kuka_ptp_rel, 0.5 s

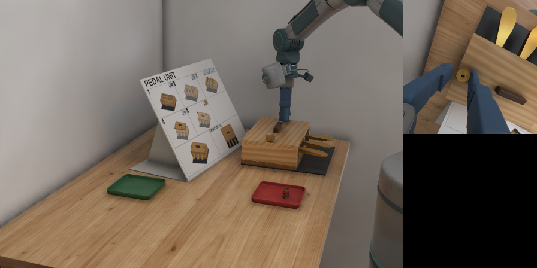R joints -46 57 67 -1 56 -55, 514 504 95, 1 -1 -100, -98 -21 0, 36. Torso joints 253. Base. Camera -1160 123 561, 89 35 -30, 38 -93 2

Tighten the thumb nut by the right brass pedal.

PTP_REL {A1 0.09, A2 -0.02, A3 0.15, A4 0.10, A5 -0.40, A6 3.51}
GRIP(21.4)
